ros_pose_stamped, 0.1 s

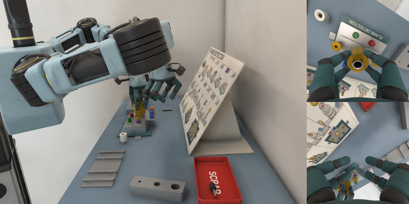R 431 -167 166, 0 -1 -100, -94 -34 0, 27, tips 19 -22 110, 19 22 109, -19 22 109, -19 -22 109. L 423 44 102, 0 0 -100, 9 100 0, 27, tips 20 21 130, 19 -22 130, -19 -20 130, -19 20 130. Base. Camera 82 -861 423, 39 87 -31, 90 -43 -8
right_pose: {position: {x: 0.4307, y: -0.1666, z: 0.1659}, orientation: {x: 0.818, y: -0.575, z: 0.000, w: 0.003}}
right_gripper: {position: 0.0274}
right_thumb: {thumb_x: 0.0186, thumb_y: -0.0216, thumb_z: 0.1096}
right_index: {index_x: 0.0186, index_y: 0.0219, index_z: 0.1093}
right_middle: {middle_x: -0.0186, middle_y: 0.0218, middle_z: 0.1093}
right_ring: {ring_x: -0.0186, ring_y: -0.0217, ring_z: 0.1093}
left_pose: {position: {x: 0.4228, y: 0.0440, z: 0.1025}, orientation: {x: 0.047, y: 0.999, z: -0.001, w: 0.000}}
left_gripper: {position: 0.0274}
left_thumb: {thumb_x: 0.0198, thumb_y: 0.0211, thumb_z: 0.1298}
left_index: {index_x: 0.0186, index_y: -0.0225, index_z: 0.1304}
left_middle: {middle_x: -0.0186, middle_y: -0.0204, middle_z: 0.1301}
left_ring: {ring_x: -0.0186, ring_y: 0.0204, ring_z: 0.1300}
base: {forward: 0.0000, left: 0.0000, turn_left: 0.000}

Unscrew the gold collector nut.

right_pose: {position: {x: 0.4303, y: -0.1667, z: 0.1661}, orientation: {x: 0.818, y: -0.575, z: 0.001, w: 0.003}}
right_gripper: {position: 0.0269}
right_thumb: {thumb_x: 0.0186, thumb_y: -0.0216, thumb_z: 0.1098}
right_index: {index_x: 0.0186, index_y: 0.0217, index_z: 0.1097}
right_middle: {middle_x: -0.0186, middle_y: 0.0215, middle_z: 0.1085}
right_ring: {ring_x: -0.0186, ring_y: -0.0215, ring_z: 0.1085}
left_pose: {position: {x: 0.4221, y: 0.0444, z: 0.1028}, orientation: {x: -0.003, y: 1.000, z: 0.000, w: 0.000}}
left_gripper: {position: 0.0125}
left_thumb: {thumb_x: 0.0179, thumb_y: -0.0078, thumb_z: 0.1159}
left_index: {index_x: 0.0196, index_y: 0.0206, index_z: 0.1034}
left_middle: {middle_x: -0.0176, middle_y: 0.0196, middle_z: 0.1051}
left_ring: {ring_x: -0.0176, ring_y: -0.0196, ring_z: 0.1050}
base: {forward: -0.0002, left: 0.0001, turn_left: 0.000}
